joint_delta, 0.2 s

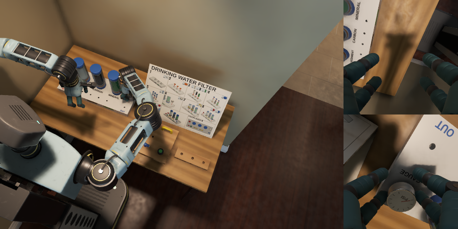R joints 88 16 -112 66 -83 68 107, 551 -90 61, 1 0 -100, -53 85 0, 31, tips 19 -24 131, 19 23 131, -19 27 132, -19 -26 132. L joints 120 27 -95 115 -62 87 -74, 341 32 311, 0 -1 -100, -94 -33 0, 56, tips 19 36 130, 19 -36 131, -19 -36 131, -19 36 131. Torso joints 681. Base. Camera -35 -456 1322, 41 9 -91, 36 -93 8

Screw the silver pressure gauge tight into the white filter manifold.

R499498500496501500498504t500496500i500505500m500493498r500503498 L500500500499500500499501t500501500i500499500m500500500r500500500 B500500500
